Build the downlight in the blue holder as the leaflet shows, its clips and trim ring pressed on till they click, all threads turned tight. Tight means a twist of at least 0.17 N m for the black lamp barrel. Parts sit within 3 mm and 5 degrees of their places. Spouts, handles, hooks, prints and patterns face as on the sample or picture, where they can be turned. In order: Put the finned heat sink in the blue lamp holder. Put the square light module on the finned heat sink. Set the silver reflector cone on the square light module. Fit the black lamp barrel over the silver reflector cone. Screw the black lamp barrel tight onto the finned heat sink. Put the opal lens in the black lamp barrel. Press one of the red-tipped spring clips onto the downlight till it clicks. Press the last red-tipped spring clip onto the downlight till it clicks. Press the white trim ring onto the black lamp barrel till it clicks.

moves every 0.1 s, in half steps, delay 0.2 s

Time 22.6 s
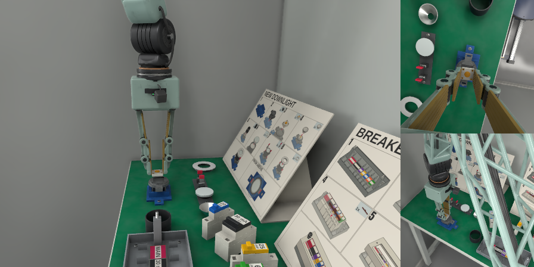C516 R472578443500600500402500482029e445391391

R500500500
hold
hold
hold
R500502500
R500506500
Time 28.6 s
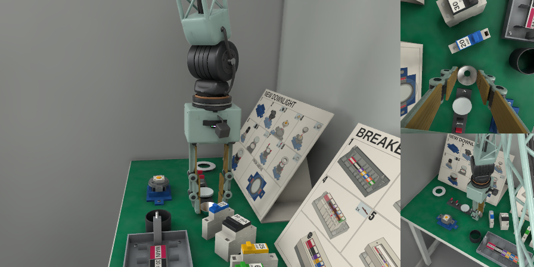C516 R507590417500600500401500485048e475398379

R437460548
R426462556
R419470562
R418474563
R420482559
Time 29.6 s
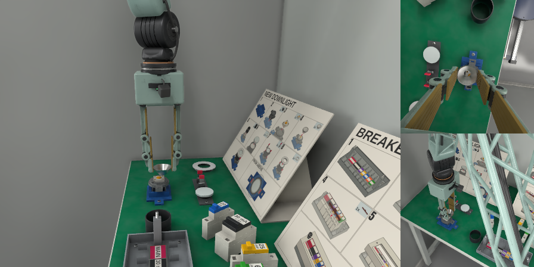C516 R474574441501600499401501485048e446388388

hold
hold
R500500500501500502500
R500504500
R500508500
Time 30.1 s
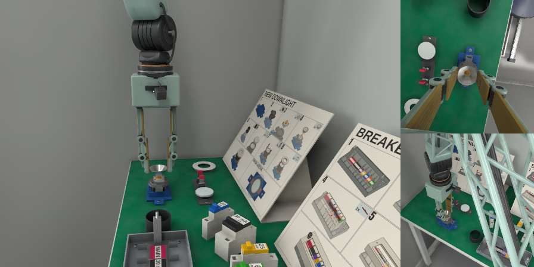C516 R473576443500600500401500485048e446389389

R500512500
R500510500
R501508502
R500504500
R500502500
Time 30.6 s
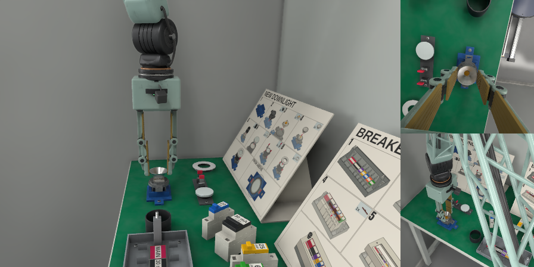C516 R472578443500600500401500485048e447391390

hold
hold
R500500500500500500511
hold
hold
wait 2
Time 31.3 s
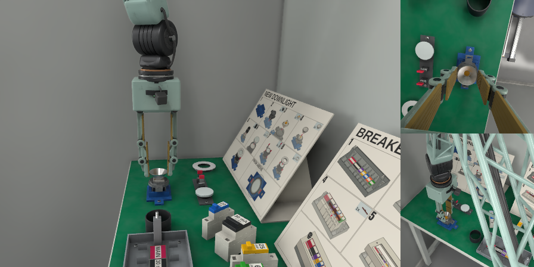C516 R472578443500600500401500485050e447391390

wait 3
R502484499
R503470492500498500503
R504468469500494500500
R506482443500492500505
R510492418500490500500
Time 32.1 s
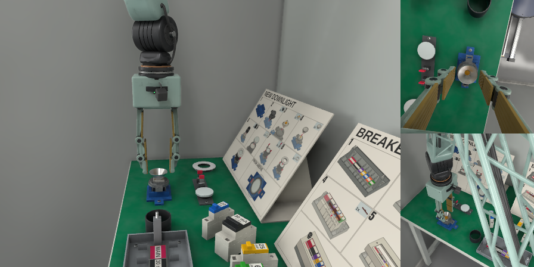C516 R473575442500600500401500485059e446389388

R512500401500488500503
R515508393498488501500
R513514394496486500500
R511520400496486500500
R511524411497490499500
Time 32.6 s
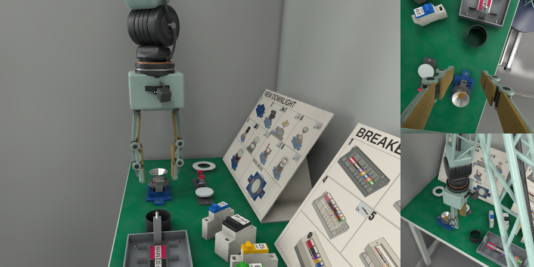C516 R475573422500600502403500476067e450381377

R508526437497494499500
R503524462496496500503
R501516484
hold
hold
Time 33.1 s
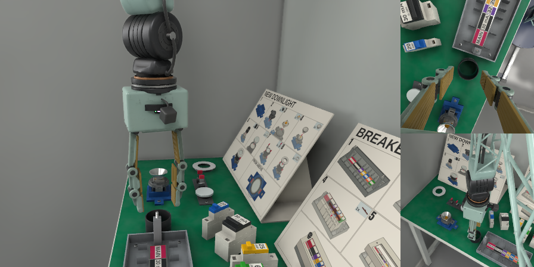C516 R478579399500600501406501466067e459381372

hold
hold
hold
R500490500500494500500
R500482500500488500500
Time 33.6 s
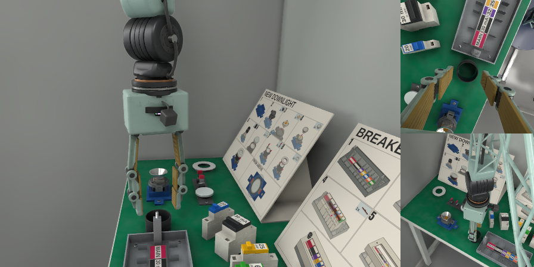C516 R478580399500600500406500466070e459382372

R500482500500488500500
R501490502500490500500
R500494500500494500500
hold
hold
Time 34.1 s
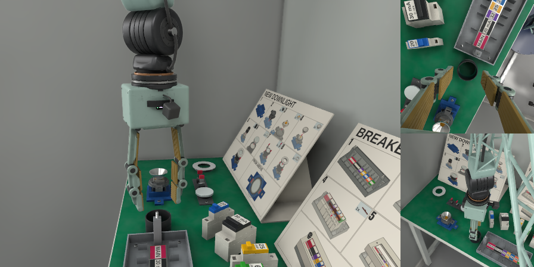C516 R478577399500600500409500458070e457380370

hold
R500498500500504500500
R500496500500508500500
R500496500500512500500
R500498500500514500500
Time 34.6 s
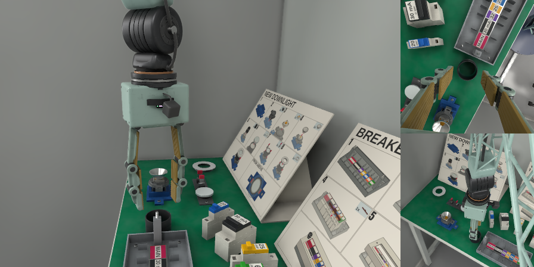C516 R478576399500600500409500459070e457379370

R500502500500512500500
R500506500500508500500
hold
hold
hold
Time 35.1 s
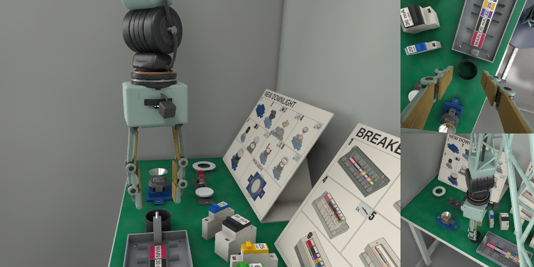C516 R478577399500600500405500469070e457379370

R500518500
R502536499
R503544501
R500540500
R498534501
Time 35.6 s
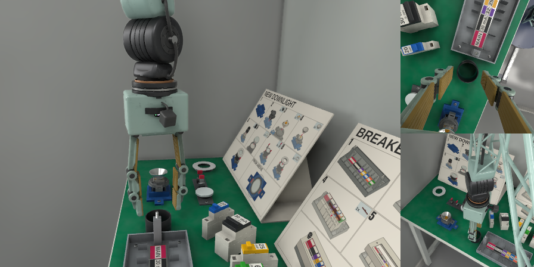C516 R478582399500600500405500469070e459382373

R499530498500502500500
R500516500
hold
hold
R500500500500500500484
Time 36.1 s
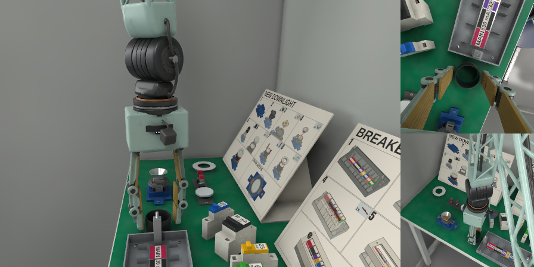C516 R478589399500600500405500470070e463389378

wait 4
R500500500500500500497
hold
hold
R500484500500496500500
R499468503500488500500
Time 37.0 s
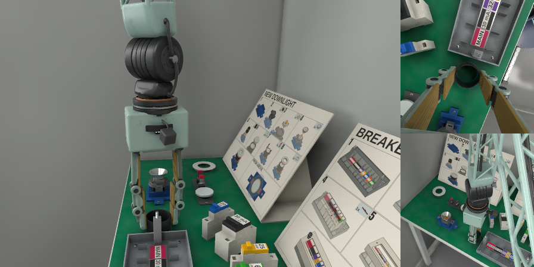C516 R478589399500600500405500470057e463389378

R498456514500472500500
R498452530500454500500
R494454546500442500500
R492458558500436500500
R492466567500434500500
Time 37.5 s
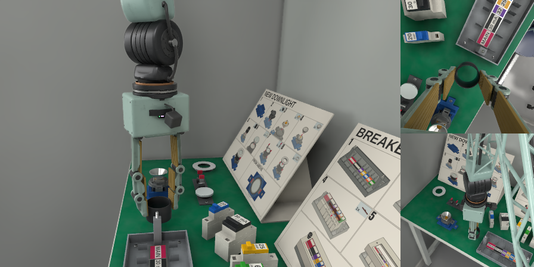C516 R478582401500600500411500455057e458383374

R491472570500434500500
R491476570501434502500
R492480572501436502500
R490484573503436501500
R490488573503436501500
